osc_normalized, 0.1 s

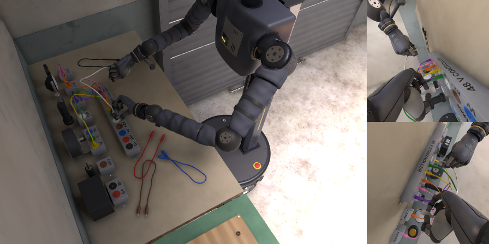R 578 -280 103, 76 -54 -36, 58 82 0, 1, tips 18 34 106, 20 56 108, 7 45 62, -11 43 56, -22 42 51. L 645 -63 97, 89 -25 -38, 26 97 -3, 2, tips 17 -34 106, 18 -56 108, 6 -46 62, -10 -43 56, -22 -42 51. Base. Camera 751 811 1214, -26 -51 -82, -89 46 0

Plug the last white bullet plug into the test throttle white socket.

[0.000, 0.000, 0.000, 0.000, 0.000, 0.000, 0.99, 0.000, 0.000, 0.000, 0.000, 0.000, 0.000, 0.000, 0.000, 0.000, 0.000, 0.000, 0.000, 0.000, 0.000, 0.000, -0.001, 0.002, -0.039, -0.008, 0.019, -0.013, 0.99, 0.000, 0.000, 0.000, 0.000, 0.000, 0.000, 0.000, 0.000, 0.000, 0.000, 0.000, 0.000, 0.000, 0.000, 0.000, 0.000, 0.000, 0.000]
